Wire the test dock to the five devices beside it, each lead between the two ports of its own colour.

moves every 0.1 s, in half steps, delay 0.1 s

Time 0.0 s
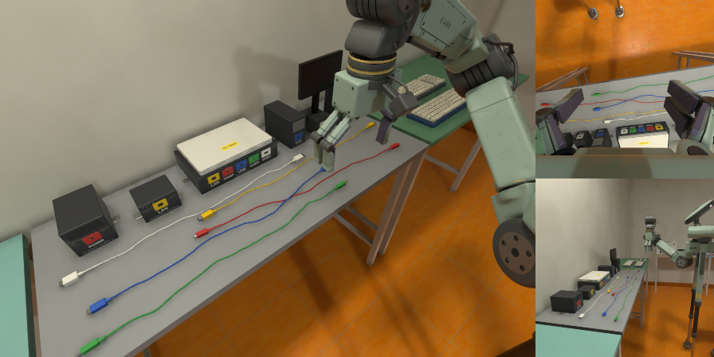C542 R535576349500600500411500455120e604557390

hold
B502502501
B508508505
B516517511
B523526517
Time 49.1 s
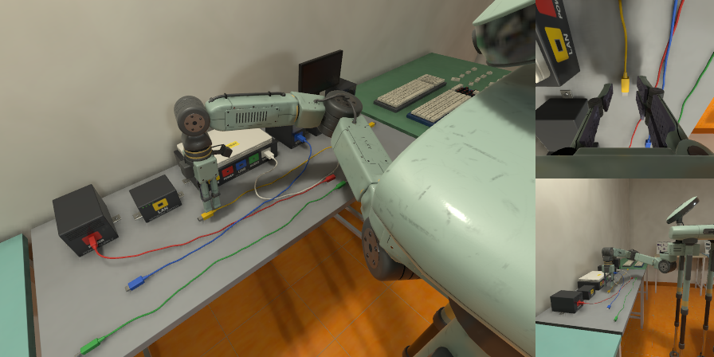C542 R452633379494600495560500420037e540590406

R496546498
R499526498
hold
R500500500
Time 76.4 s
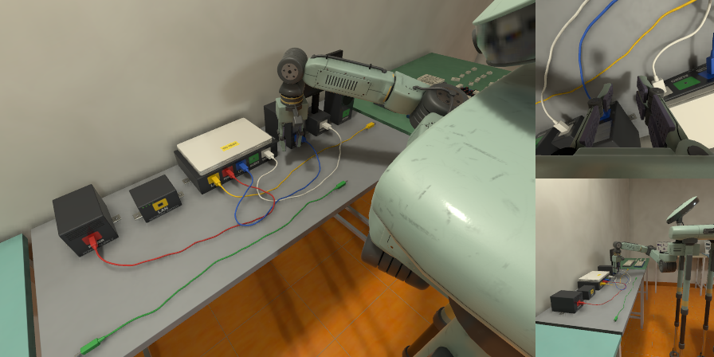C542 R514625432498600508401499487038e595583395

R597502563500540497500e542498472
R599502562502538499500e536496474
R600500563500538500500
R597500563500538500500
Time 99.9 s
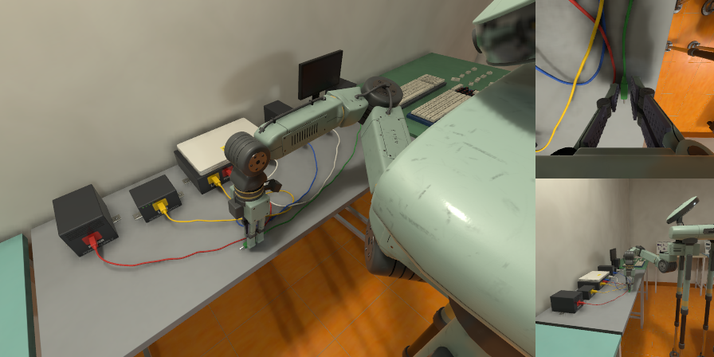C542 R482641353494600495561500421019e562581405

R500500500
R500500500500500500494
R498500501
hold
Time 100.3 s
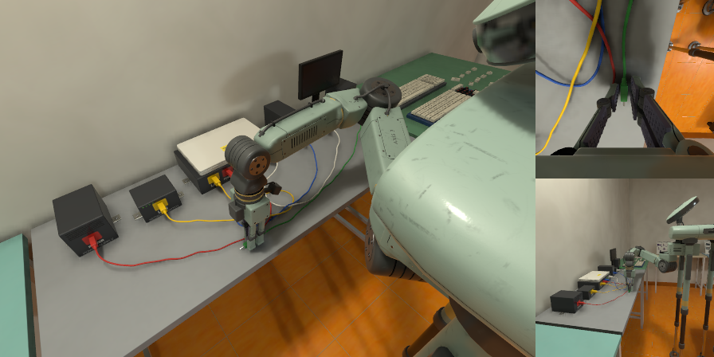C542 R482642353494600495561500421018e562582405

hold
R500500500500500500487
hold
hold
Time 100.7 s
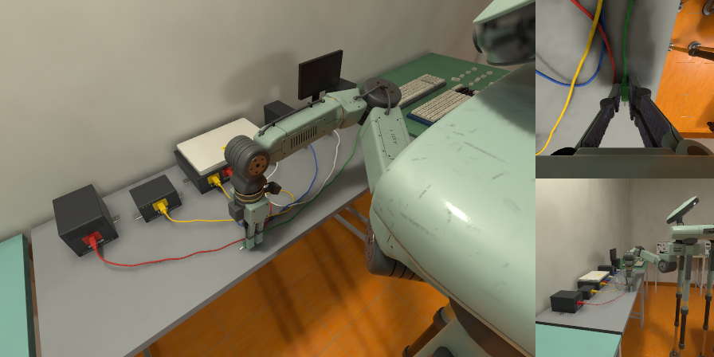C542 R482642353494600495561500421012e562582405

hold
hold
hold
hold
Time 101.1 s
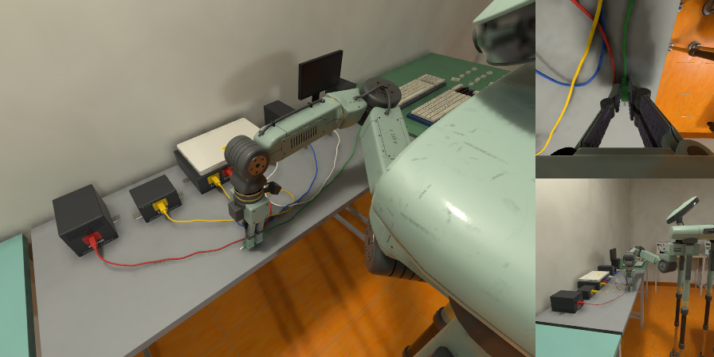C542 R482642353494600495561500421011e562582405

hold
R500474500500508500500
R500448503500516500500
R500436510500526500500
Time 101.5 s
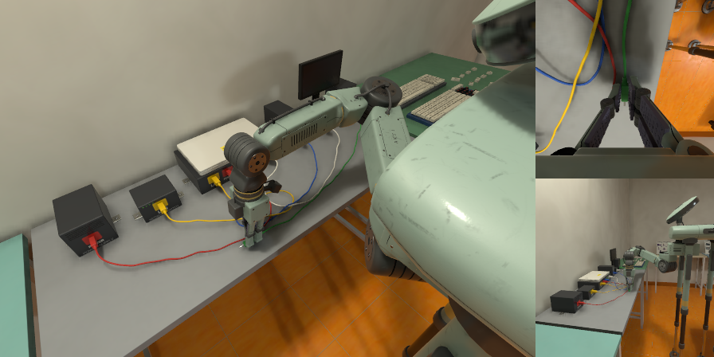C542 R482638353493600495558500419011e562581405

R497442520500532500500e517460485
R495454534500536500500
R494464546500538500500
R494482556500538500500
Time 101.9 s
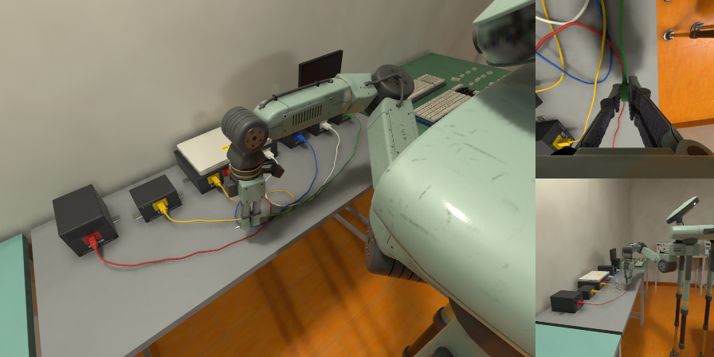C542 R481627359492600497535500406011e566573402

R493492562500538500500
R493498562500538500500
R493500562500538500500
R494500564502538499500e510512503
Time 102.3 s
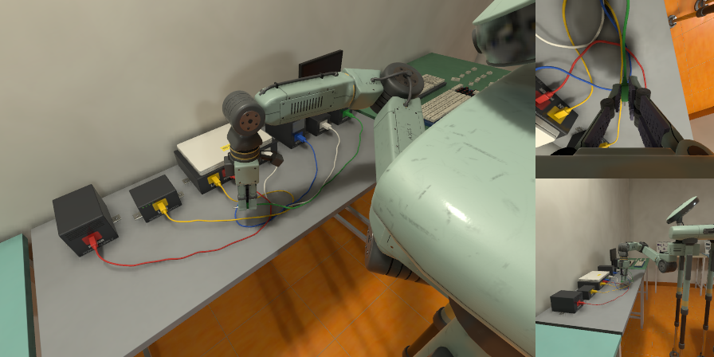C542 R480626371492600498512499401011e569572401

R493500562502536499500e503522508
R493502562500536500500e505514504
R493502562503536500500
R493500562503538500500
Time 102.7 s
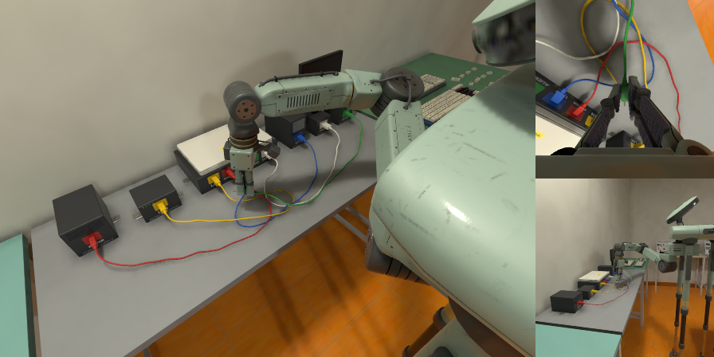C542 R478626385492600501482499402011e571575401

R494500564502538499500
R496500562500538500500
R499500563501536502500
R506498563501538502500e508490494
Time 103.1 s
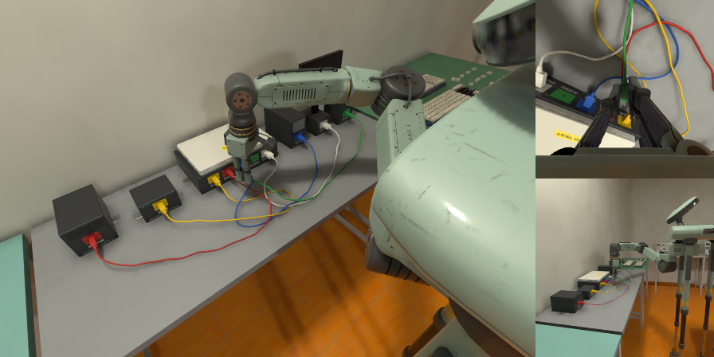C542 R477626396493600503459500409011e571574401

R516498560500538500500e514488492
R529500553500538500500e525490490
R538502546502536499500e532494489
R543506543502536499500e536496489
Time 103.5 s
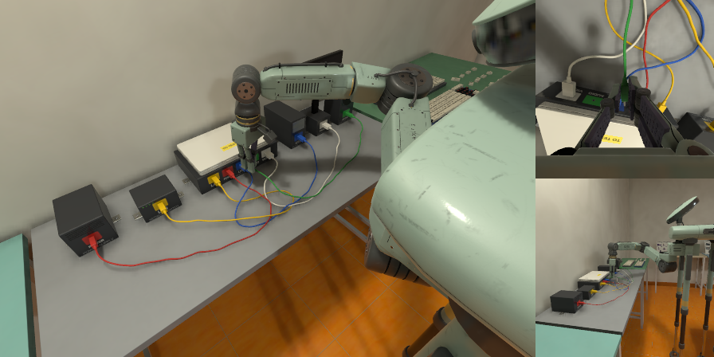C542 R483626409494600505434500425011e576572399

R543514538502534499500e535500490
R530532530500528500500e525508494
R515542521500520500500
R505530511
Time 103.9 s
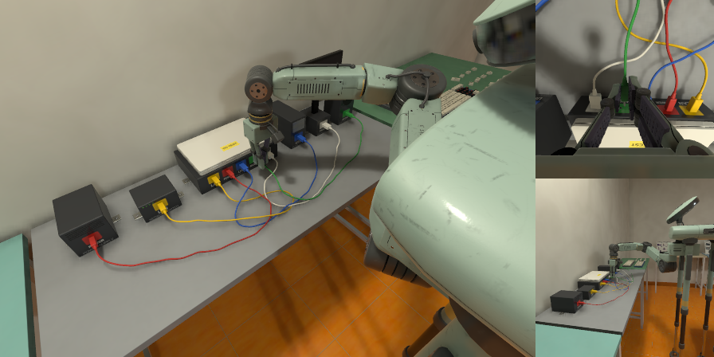C542 R489631416495600506420500440011e581574398

hold
hold
hold
R491500509
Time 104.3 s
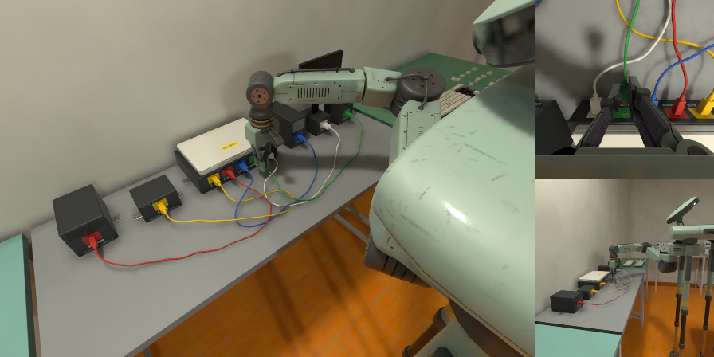C542 R489633417495600506420500441011e581574398

R487500517
R486500518
R489500515
R487500517
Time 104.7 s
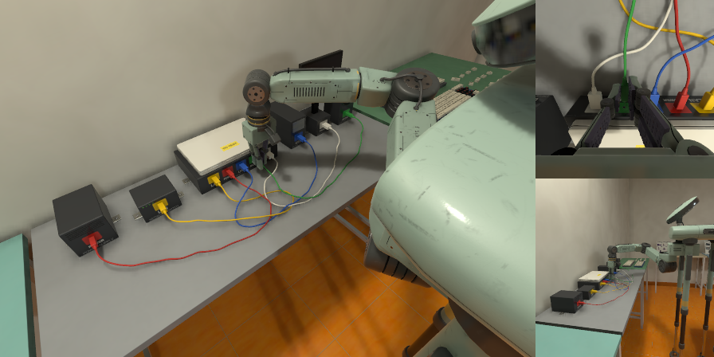C542 R487633419495600506420500440011e579575399

R485500521
R482500523
R480500524
R484500522e490496503
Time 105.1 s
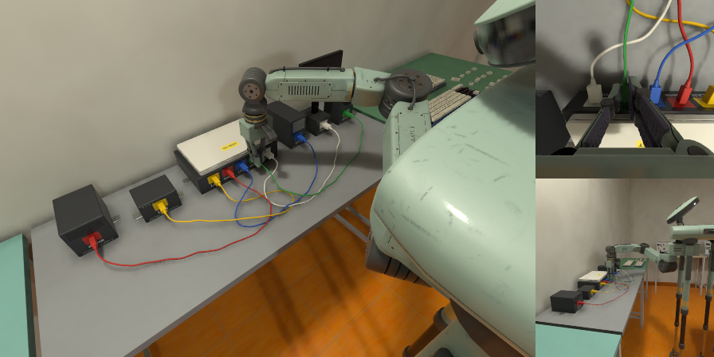C542 R485633423497600505420500440011e575576401

hold
R495500506
R500500497
R502500496
